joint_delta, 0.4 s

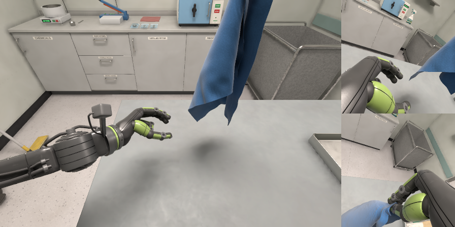R joints 147 14 -101 54 97 -110 61, 481 -148 1366, 1 1 -100, 86 -51 0, 0, tips 15 38 125, 26 47 125, 7 49 127, -10 43 56, -22 42 51. L joints 57 53 -66 137 25 -46 126, 422 14 1009, 12 -90 -41, -99 -12 -1, 45, tips 15 -17 124, 24 -77 125, 7 -77 125, -10 -40 66, -22 -40 59. Torso joints 369. Base. Head 0 42. Camera 106 1 1345, 74 0 -67, 0 -100 0

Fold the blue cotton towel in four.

R496476452457486457569501t504530486i494488495m496484491r500500500l500500500 L468412501520398378558499t500500500i500500500m500500500r500500500l500500500 T501 B500500500
